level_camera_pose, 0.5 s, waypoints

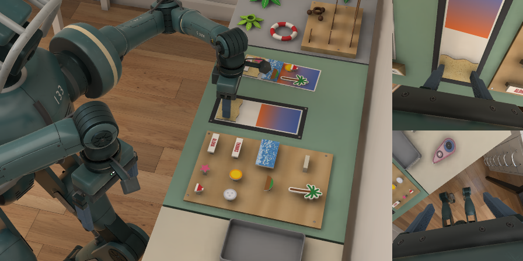R -172 975 708, 0 100 0, -60 0 -80, 110. L 68 1218 1193, -1 100 0, -25 0 -97, 58. Base. Camera 1234, -1 74 67, 100 2 0
R457744427500600500440500420110 L517804548499600500475500403058 B500500500

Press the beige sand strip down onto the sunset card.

L517807548499600500475500403058
